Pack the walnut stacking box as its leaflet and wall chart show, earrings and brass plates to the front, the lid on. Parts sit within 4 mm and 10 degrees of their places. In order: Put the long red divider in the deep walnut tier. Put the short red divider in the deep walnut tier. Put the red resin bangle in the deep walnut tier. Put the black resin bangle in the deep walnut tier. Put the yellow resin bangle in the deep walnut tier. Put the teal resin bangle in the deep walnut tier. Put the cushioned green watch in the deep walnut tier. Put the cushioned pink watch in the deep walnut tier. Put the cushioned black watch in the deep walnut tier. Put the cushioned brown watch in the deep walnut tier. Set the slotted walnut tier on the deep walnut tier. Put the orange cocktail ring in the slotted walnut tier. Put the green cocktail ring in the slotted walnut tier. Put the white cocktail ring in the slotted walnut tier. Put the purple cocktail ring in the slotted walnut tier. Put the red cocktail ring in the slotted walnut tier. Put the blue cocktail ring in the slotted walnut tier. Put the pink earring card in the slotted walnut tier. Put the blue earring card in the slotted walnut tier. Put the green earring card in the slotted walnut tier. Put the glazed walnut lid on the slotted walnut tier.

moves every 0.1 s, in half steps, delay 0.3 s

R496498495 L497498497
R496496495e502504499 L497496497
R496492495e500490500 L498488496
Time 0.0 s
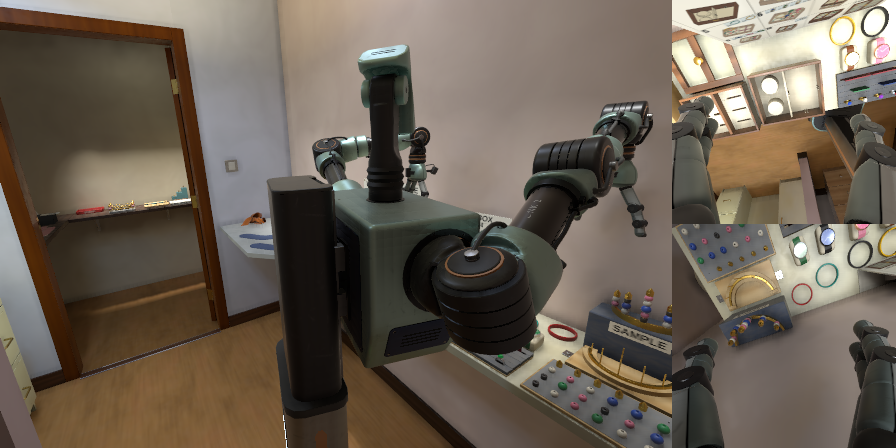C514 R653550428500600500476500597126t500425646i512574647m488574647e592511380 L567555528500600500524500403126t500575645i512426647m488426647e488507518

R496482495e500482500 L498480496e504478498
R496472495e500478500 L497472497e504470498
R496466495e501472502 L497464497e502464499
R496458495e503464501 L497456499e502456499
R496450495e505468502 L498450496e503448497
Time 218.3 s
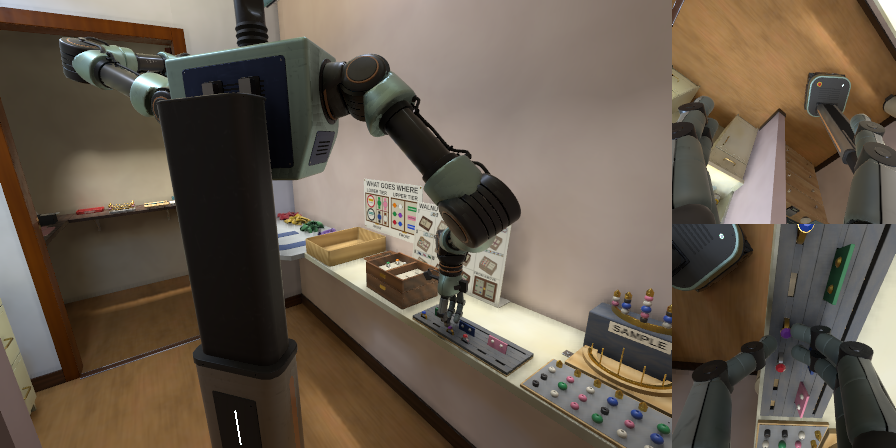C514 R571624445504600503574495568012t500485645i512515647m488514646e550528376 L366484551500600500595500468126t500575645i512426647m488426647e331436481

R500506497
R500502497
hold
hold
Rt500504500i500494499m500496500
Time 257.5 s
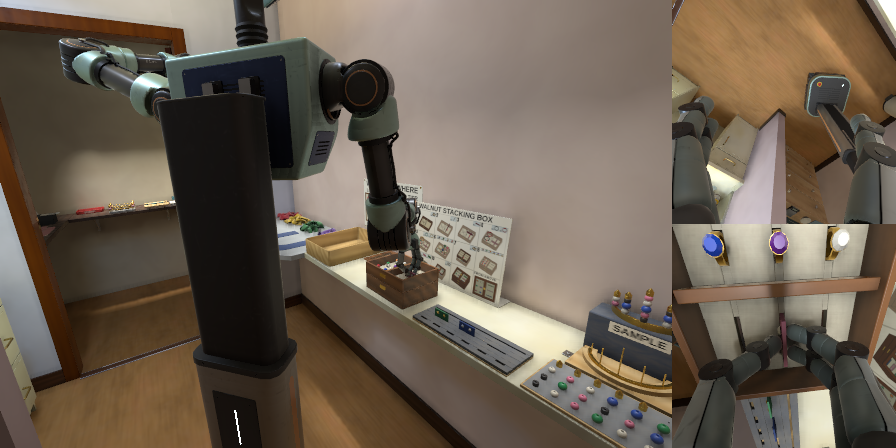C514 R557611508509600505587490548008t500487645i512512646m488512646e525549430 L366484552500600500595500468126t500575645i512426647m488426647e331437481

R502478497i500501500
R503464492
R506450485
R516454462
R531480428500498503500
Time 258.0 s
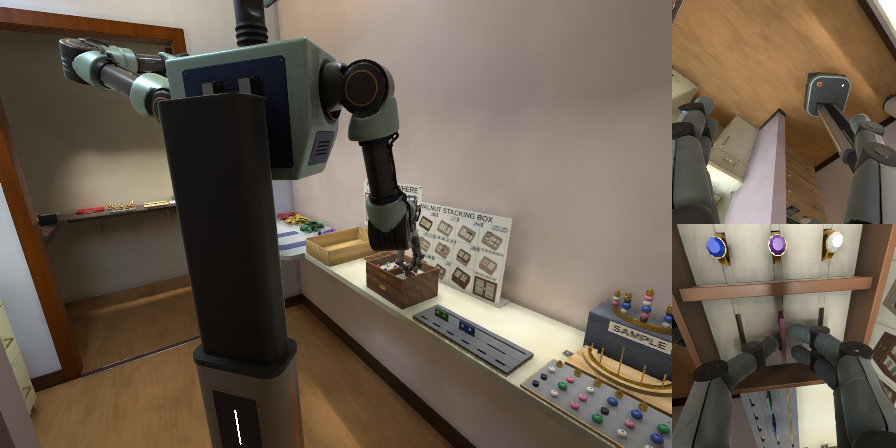C514 R557607507509600505587490548012t500485645i512514647m488514646e526549429 L366484552500600500595500468126t500575645i512426647m488426647e331437481

R540504403
R546516392
R545522394499498502500
R544524398
R544528398
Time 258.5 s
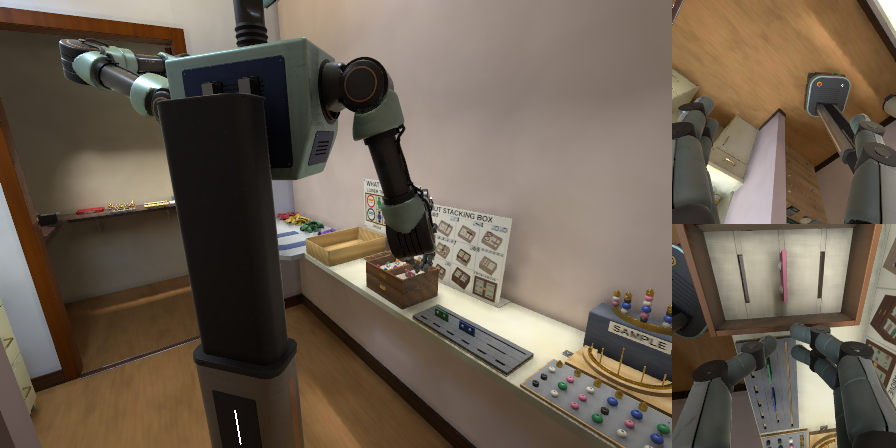C514 R566604486508600505586491549012t500485645i512514647m488514646e539546409 L366484551500600500595500468126t500575645i512426647m488426647e331437481

R541530401
R540532403499498502500
R536530412
R533528422
R528526436
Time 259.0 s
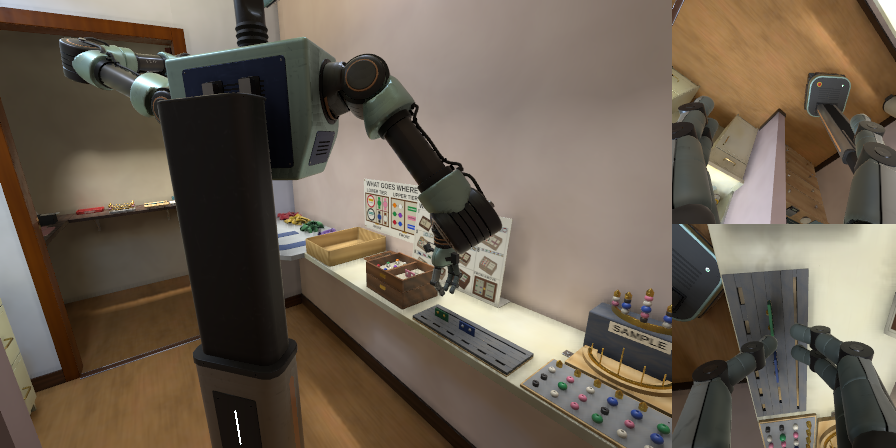C514 R578612460507600504586492551012t500485645i512514647m488514646e556530385 L366484551500600500595500468126t500575645i512426647m488426647e331436481

R519524452
R512522467500498500500
R507514480
R502506491
hold
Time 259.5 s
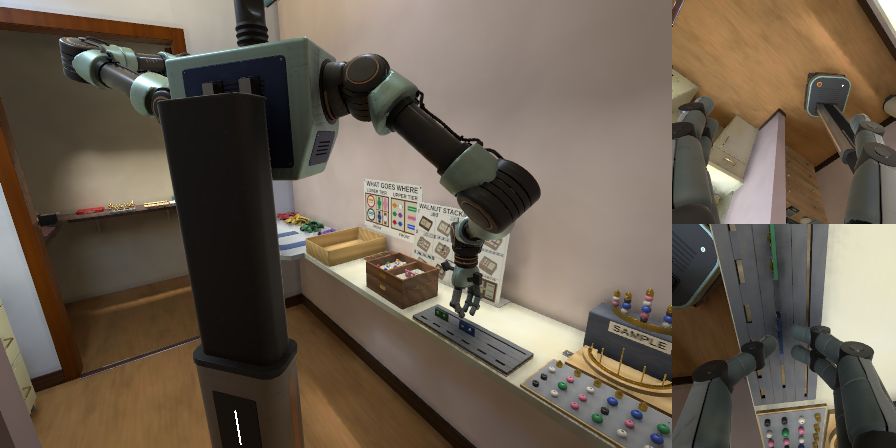C514 R583619447506600504585492551012t500485645i512514647m488514646e561521378 L366484551500600500595500468126t500575645i512426647m488426647e331436481

hold
hold
R501516498
R500532497
R498532499
R498522499
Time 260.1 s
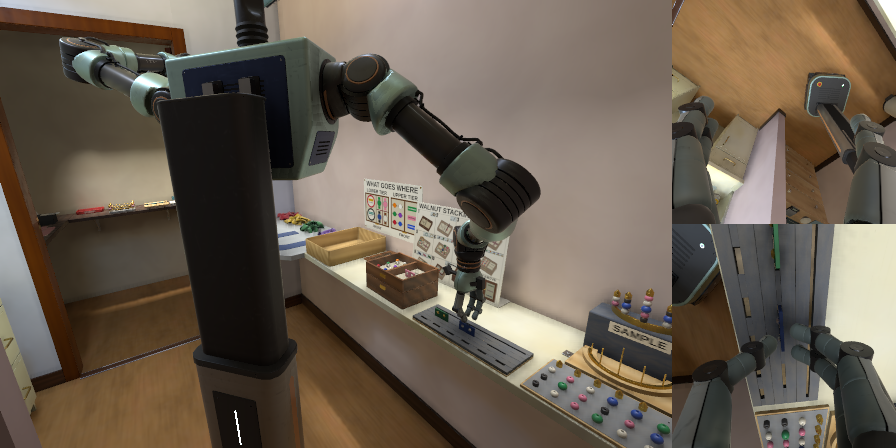C514 R584621446507600504585492552012t500485645i512514647m488514646e560522378 L366484551500600500595500468126t500575645i512426647m488426647e331436481

R500512497
hold
hold
hold
Rt500504500i500495500m500496500
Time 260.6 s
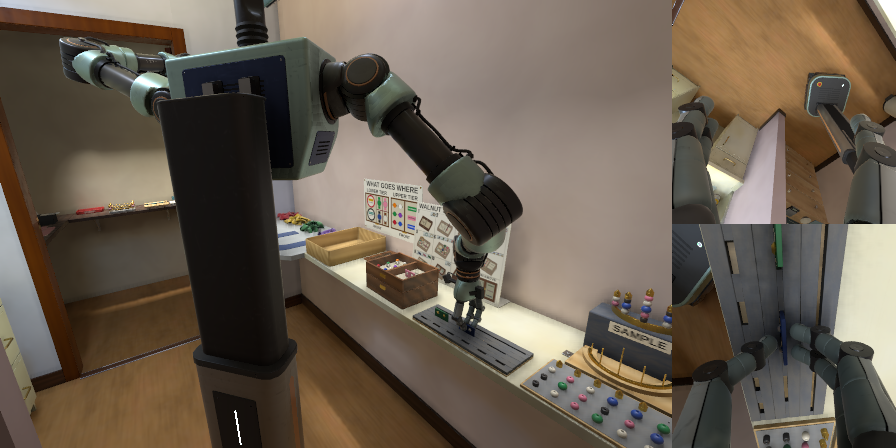C514 R583626446506600504585492552012t500485645i512514647m488514646e556527380 L366484551500600500595500468126t500575645i512426647m488426647e331436481

hold
Rt500504500i500495500m500496500
Rt500504500i500495500m500496500
Rt500504500i500495500m500496500
Rt500502500i500498500m500496500
Rt500501500m500499500
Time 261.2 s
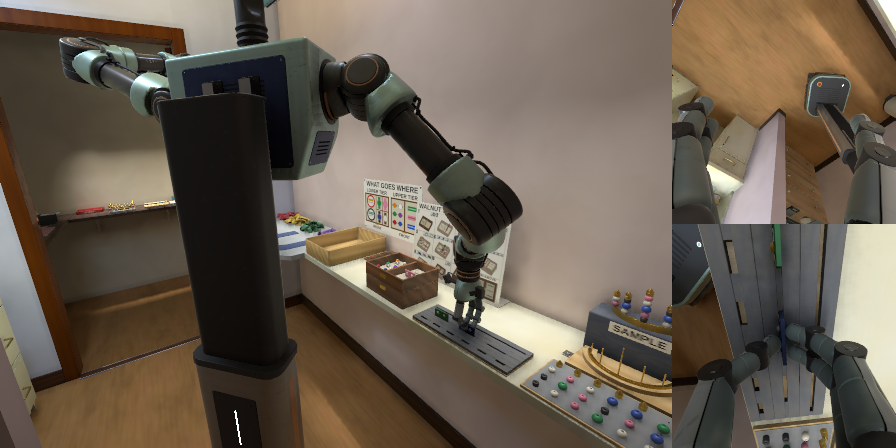C514 R583626446507600504585492552003t500489645i512509647m488510646e556527380 L366484551500600500595500468126t500575645i512426647m488426647e331436481

Rt500508496i500493496m500495497
Rt500516492i500487494m500489495
Rt500521488i500483491m500485492
R498492499t500520489i500484492
R498478499
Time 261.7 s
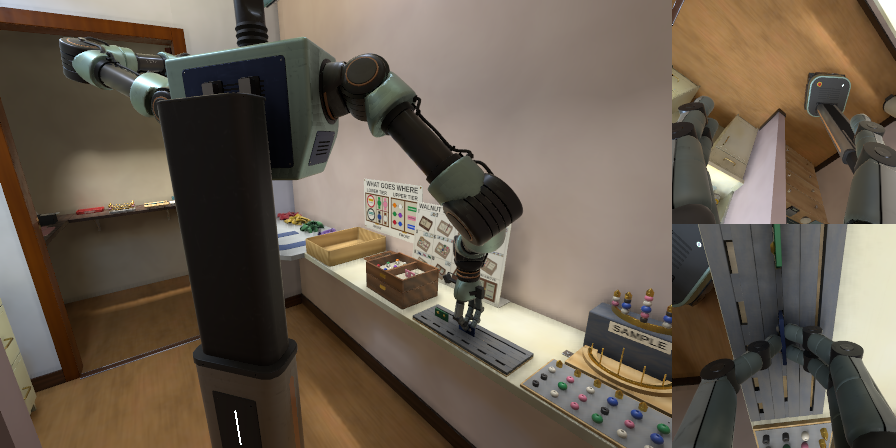C514 R583626446507600504585492552000t500491645i512507646m488508646e556527380 L366484551500600500595500468126t500575645i512426647m488426647e331436481

R499458502
R494440508
R485430524499502502500
R469424544
R459426564
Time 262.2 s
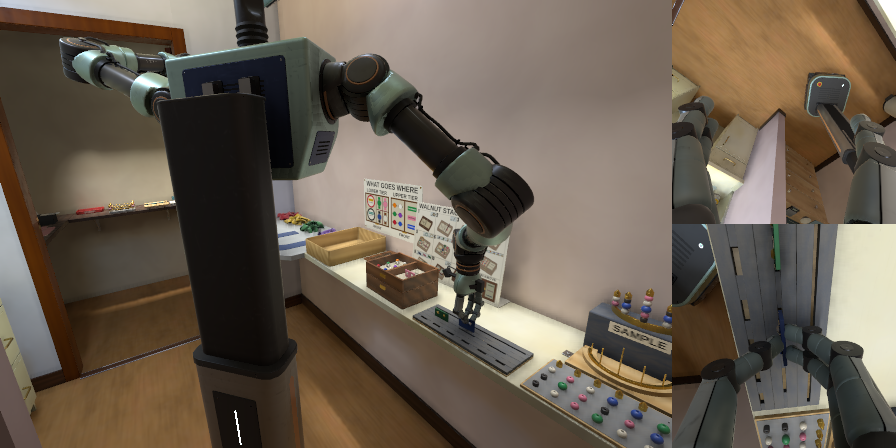C514 R583618447507600504585492552000t500492645i512507646m488507646e561520378 L366484551500600500595500468126t500575645i512426647m488426647e331436481

R452438577499500502500
R447452585499502504500
R443464587
R440470590499502502500
R442478591
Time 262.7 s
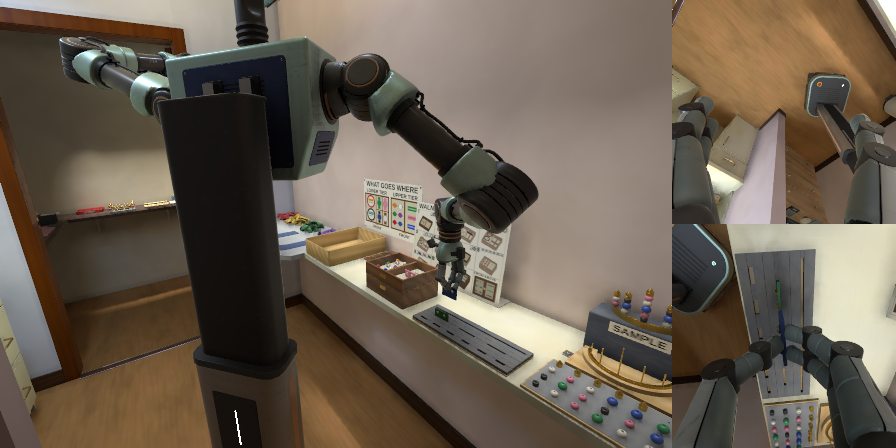C514 R572601464505600503586494550000t500492645i512507646m488507646e560527385 L366484551500600500595500468126t500575645i512426647m488426647e331436481

R443486590499502502500
R442490591
R443496587499500502500
R450506577499500502500
R462522557
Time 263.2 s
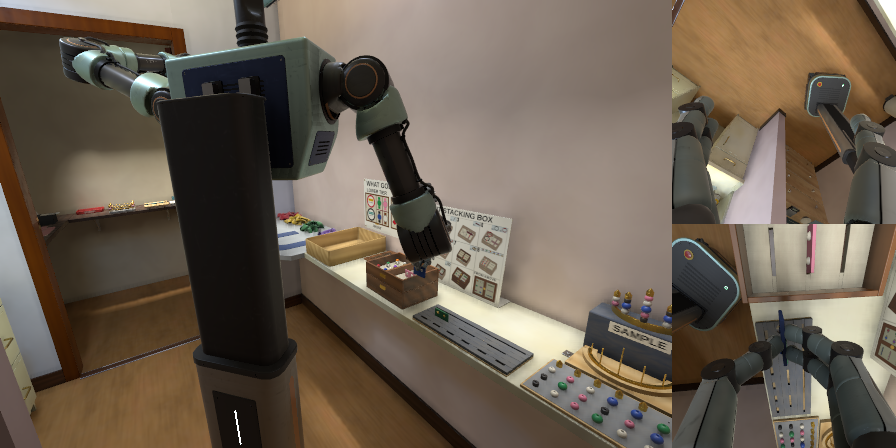C514 R556596490503600502587496549000t500492645i512507646m488507646e534548412 L366484552500600500595500468126t500575645i512426647m488426647e331436481

R482542527
R496548505
R504540495
R504522495
R501510496
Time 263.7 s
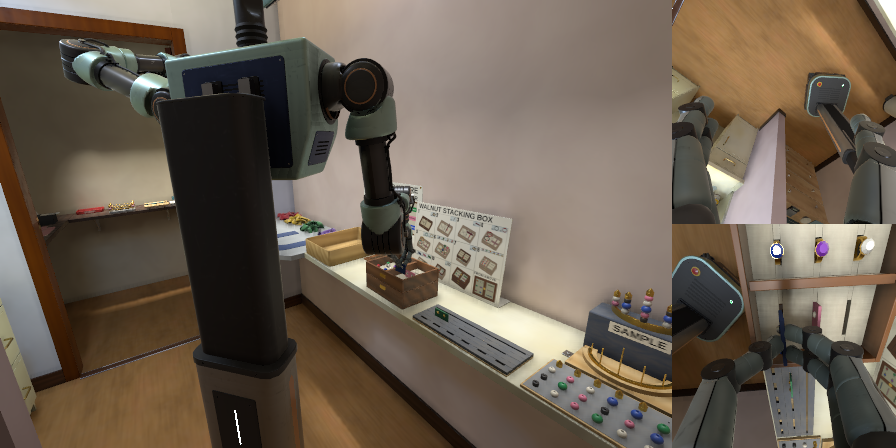C514 R548603503502600501587497549000t500492645i512507646m488507646e521550426 L366484552500600500595500468126t500575645i512426647m488426647e331437481

hold
hold
hold
R501500498502502501500
R501504498502504501500
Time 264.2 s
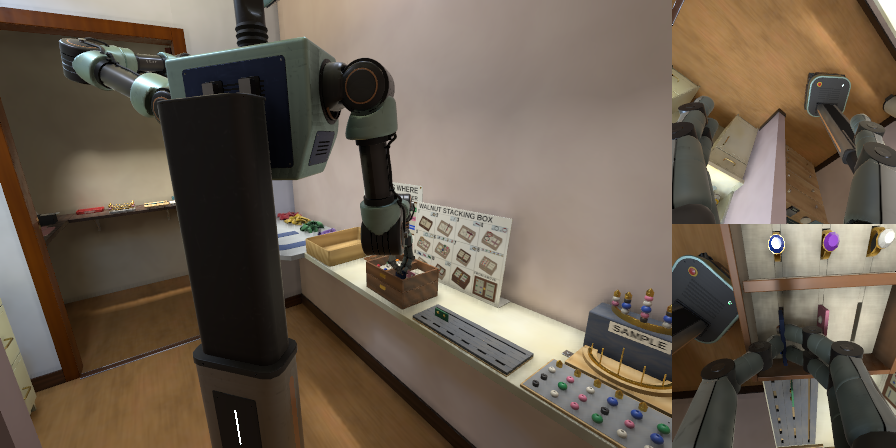C514 R548607502502600501587497549000t500492645i512507646m488507646e521551426 L366484552500600500595500468126t500575645i512426647m488426647e331437481

R502508497501504498500
R501508498
R501506498
R501506498
R501510498
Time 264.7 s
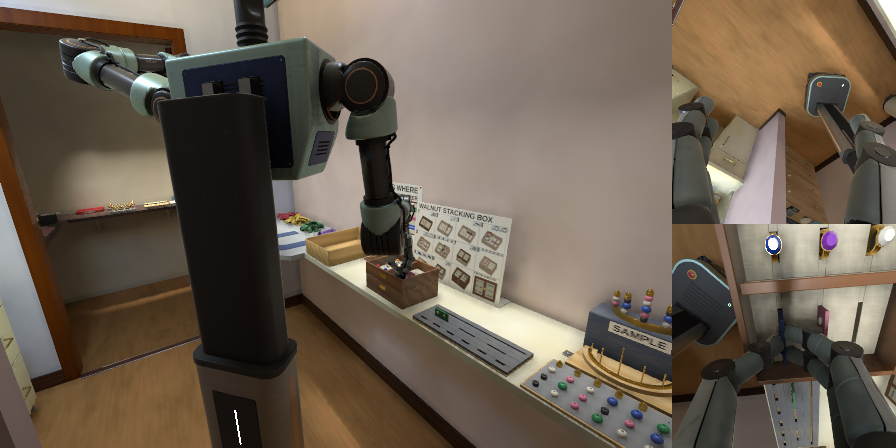C514 R548608502503600502588496547000t500492645i512507646m488507646e521551425 L366484551500600500595500468126t500575645i512426647m488426647e331437481

R501510498
R501508498
hold
hold
hold
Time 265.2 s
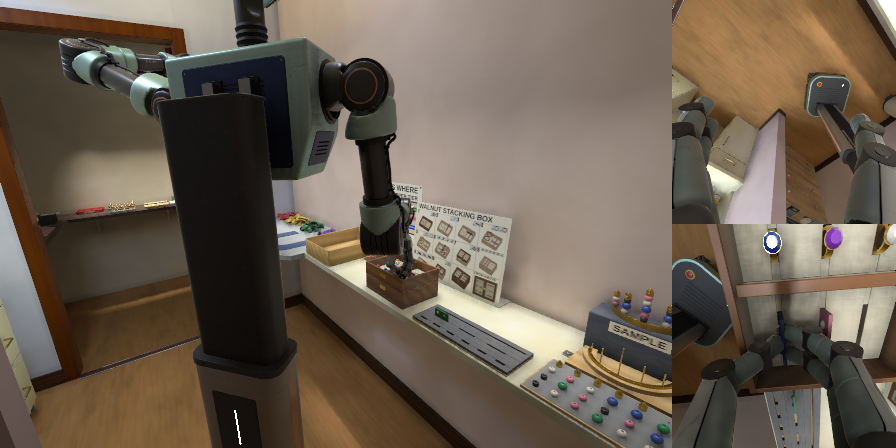C514 R548611502503600502588496547000t500492645i512507646m488507646e521551426 L366484552500600500595500468126t500575645i512426647m488426647e331437481

Rt500510495i500492496m500493497
Rt500501500i500499500m500499500
Rt500498500i500501500m500501500
Rt500497500i500503500m500503500
Rt500497499i500504499m500504499
Rt500497500
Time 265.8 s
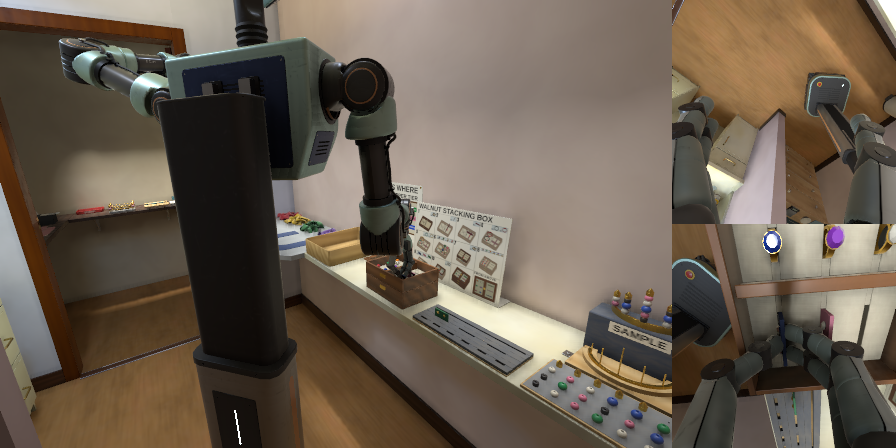C514 R548611502503600502588496547000t500490645i512508647m488508646e521551426 L366484552500600500595500468126t500575645i512426647m488426647e331437481

R501498496i500504500m500503500
Rm500502501
R502492497t500498500
R501482498m500501501
R506468492
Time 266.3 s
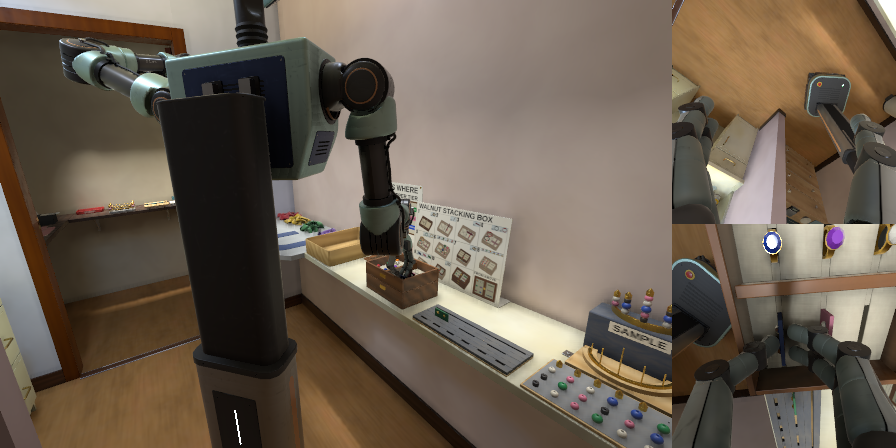C514 R548611502503600502588496547009t500486645i512513646m488513646e520551426 L366484552500600500595500468126t500575645i512426647m488426647e331437481

R512456481i500501500
R526460459500498500500
R541478436
R551496418501498498500t500500501
R556510412501496498500
